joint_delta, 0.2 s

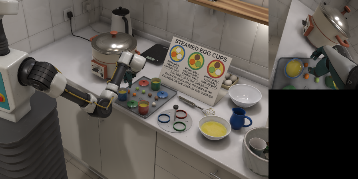R joints 30 29 91 54 -92 -37, 535 -326 72, 0 1 -100, 71 71 0, 32, tips 15 23 124, 24 70 125, 6 71 125, -10 41 66, -21 39 59. Torso joints 407. Base. Camera -952 -1046 1236, 73 34 -59, 42 -91 0

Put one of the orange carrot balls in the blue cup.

R497498498497505497500t500500500i500500500m500500500r500500499l499500499 B500500500
